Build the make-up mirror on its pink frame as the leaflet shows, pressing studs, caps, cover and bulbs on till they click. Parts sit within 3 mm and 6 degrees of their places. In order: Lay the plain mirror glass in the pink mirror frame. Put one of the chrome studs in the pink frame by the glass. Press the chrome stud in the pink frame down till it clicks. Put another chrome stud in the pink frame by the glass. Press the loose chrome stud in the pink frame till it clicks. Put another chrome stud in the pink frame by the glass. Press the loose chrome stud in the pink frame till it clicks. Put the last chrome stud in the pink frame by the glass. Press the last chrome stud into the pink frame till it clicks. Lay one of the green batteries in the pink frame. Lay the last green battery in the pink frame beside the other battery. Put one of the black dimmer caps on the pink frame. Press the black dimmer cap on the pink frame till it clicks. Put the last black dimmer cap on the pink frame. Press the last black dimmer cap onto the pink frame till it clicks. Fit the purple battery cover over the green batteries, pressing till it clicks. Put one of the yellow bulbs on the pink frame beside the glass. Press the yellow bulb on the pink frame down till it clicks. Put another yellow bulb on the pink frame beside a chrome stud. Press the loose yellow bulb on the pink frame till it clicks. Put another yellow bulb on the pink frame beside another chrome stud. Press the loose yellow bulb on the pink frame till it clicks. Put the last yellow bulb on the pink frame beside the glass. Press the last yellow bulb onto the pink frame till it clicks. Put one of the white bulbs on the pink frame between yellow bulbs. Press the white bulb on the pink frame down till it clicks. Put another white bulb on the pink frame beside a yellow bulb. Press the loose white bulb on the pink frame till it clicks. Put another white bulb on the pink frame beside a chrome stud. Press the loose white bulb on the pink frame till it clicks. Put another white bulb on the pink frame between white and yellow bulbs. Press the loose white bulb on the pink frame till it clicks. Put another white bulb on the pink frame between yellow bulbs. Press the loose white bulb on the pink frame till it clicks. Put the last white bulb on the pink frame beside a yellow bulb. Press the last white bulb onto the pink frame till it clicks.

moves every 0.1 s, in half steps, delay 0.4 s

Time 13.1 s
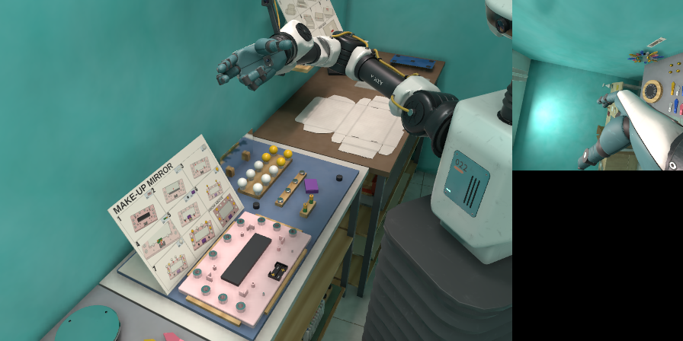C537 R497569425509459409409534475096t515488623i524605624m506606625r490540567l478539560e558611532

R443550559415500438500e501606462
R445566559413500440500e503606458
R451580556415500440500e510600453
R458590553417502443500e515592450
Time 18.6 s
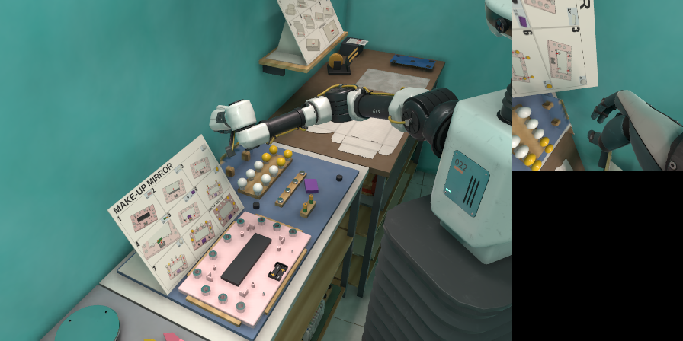C537 R476678548532568566408504540020t515529625i523564625m506564625r490540566l479539559e560647528

R492584568474500520500
R495576560476500518500
R495566550481498517500
R496548536485498514500
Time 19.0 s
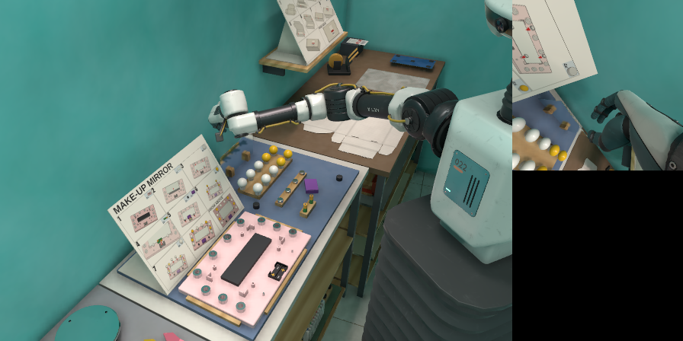C537 R472690566532581549414504550020t515530625i524564625m506564625r490540566l479539559e559647527

R498534522490498510500
R501516506
hold
hold
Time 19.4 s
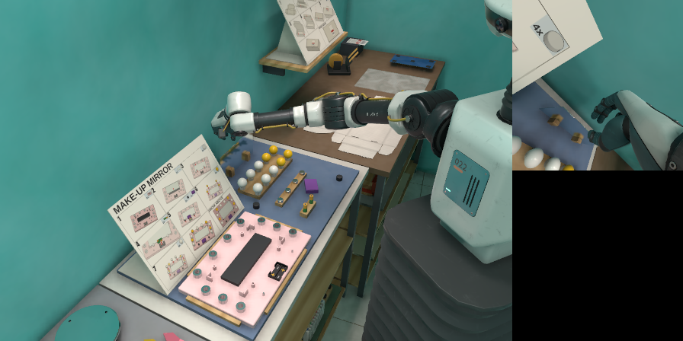C537 R470707580522592534414502551020t515530625i524564625m506564626r490540566l479539559e557653523

hold
R503496496500500502500
R502502498
R504512499
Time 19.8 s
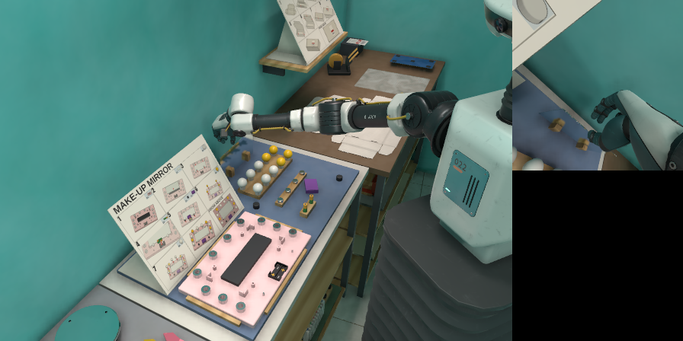C537 R469712583518594529414501550020t515530625i524564625m506564626r490540566l479539559e554655520

R506524499
R506530501
R508532503
R508528503
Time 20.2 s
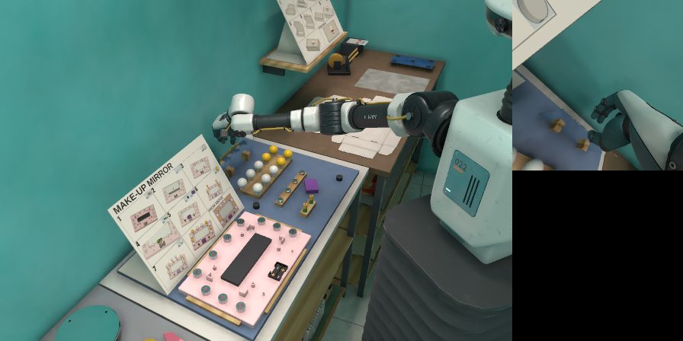C537 R469712583517594529414500550020t515530625i524564625m506564626r490540566l479539559e554655520

R509522504
R508516501502500502500
R508506499
R507500497
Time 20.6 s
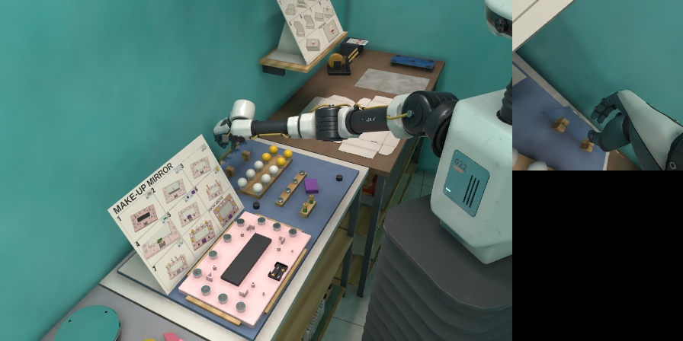C537 R470719584517594529414500550020t515530625i524564625m506564626r490540566l479539559e550658516

R507498497
R505496495
hold
hold
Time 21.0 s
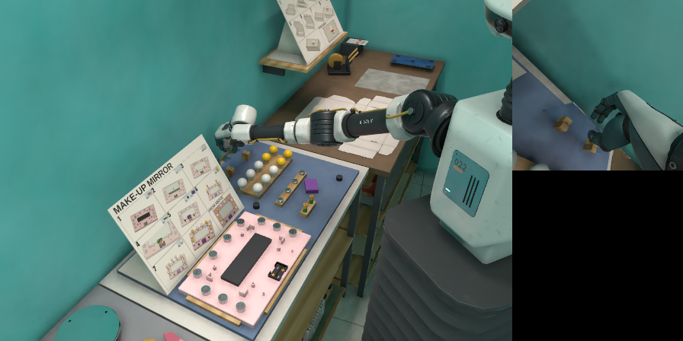C537 R470724586516594529414499550020t515530625i524564625m506564626r490540566l479539559e547659512

Rt500506500i500495500m500495500
hold
Rt500506500i500495500m500494500
Rt500506500i500495500m500494500
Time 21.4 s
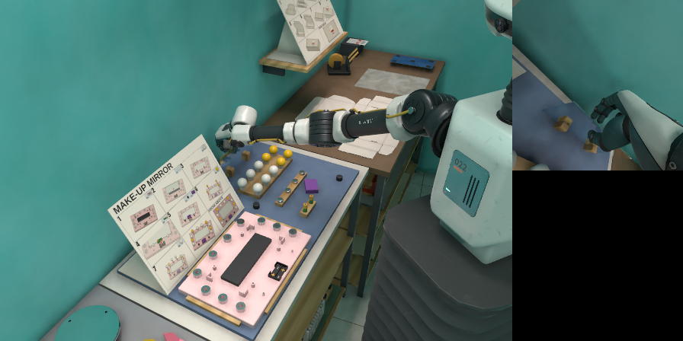C537 R470724586516594529414499550020t515530625i524564625m506564626r490540566l479539559e546659511

Rt500505500i500495500m500494500
Rt500505500i500495500m500494500
Rt500505500i500494500m500495500
Rt500502499i500497500m500499499
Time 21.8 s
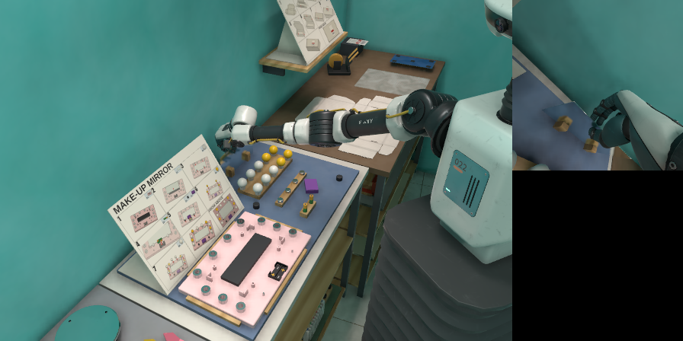C537 R470724586516594530414499550009t515535625i524559625m506559626r490540566l479539559e546659512

Rt502520491i498492496m499491494r500500498l500500499
Rt505537480i496485492m499483489r500500497l500500498
Rt507546469i495478487m498477485l501500497
Rt507544470r500500497
